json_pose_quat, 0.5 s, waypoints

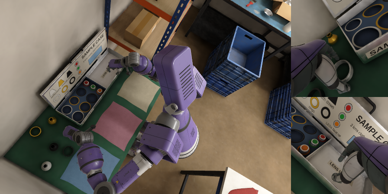R 485 -151 142, 0 0 -100, 98 20 0, 22, tips 15 21 124, 15 73 125, 6 44 74, -10 40 66. L 496 299 19, 0 0 -100, -100 0 0, 49, tips 15 -3 124, 15 -91 125, 6 -44 74, -10 -40 66. Base. Camera 253 411 1175, -3 -45 -89, -87 -42 25
{"right": {"position": [0.485, -0.151, 0.142], "rotation": [0.000, 0.632, 0.775, -0.001], "gripper": 0.022, "thumb": [0.015, 0.021, 0.124], "index": [0.015, 0.073, 0.125], "middle": [0.006, 0.044, 0.074], "ring": [-0.010, 0.040, 0.066]}, "left": {"position": [0.496, 0.299, 0.019], "rotation": [0.002, -0.706, 0.708, 0.000], "gripper": 0.049, "thumb": [0.015, -0.003, 0.124], "index": [0.015, -0.091, 0.125], "middle": [0.006, -0.044, 0.074], "ring": [-0.010, -0.040, 0.066]}, "base": [0.000, 0.000, 0.000]}

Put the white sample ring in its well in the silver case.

{"right": {"rotation": [0.000, 0.631, 0.776, -0.001], "thumb": [0.015, 0.022, 0.124], "index": [0.015, 0.072, 0.125]}, "left": {"position": [0.497, 0.298, 0.018], "gripper": 0.042, "thumb": [0.015, -0.007, 0.124], "index": [0.015, -0.086, 0.125]}}
